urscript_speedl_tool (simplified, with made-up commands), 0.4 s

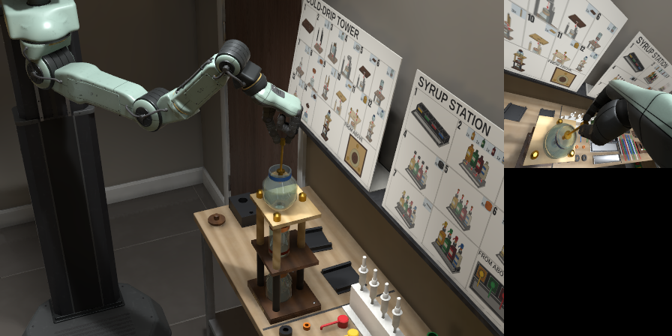R 70 966 1665, 0 100 0, 100 0 -4, 1, tips 20 41 148, 22 69 150, 8 54 76, -14 52 67. Base. Camera 1520, -1 54 84, 100 1 0

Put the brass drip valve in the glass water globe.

speedl(in_tool([-0.001, 0.001, 0.123, 0.00, 0.00, 0.00]), a=5)
rq_move(255)
set_thumb([0.002, -0.001, 0.002])
set_index([0.000, 0.000, 0.000])
set_middle([0.000, 0.000, 0.000])
set_ring([0.000, 0.000, 0.000])
set_base([0.000, 0.000, 0.000])
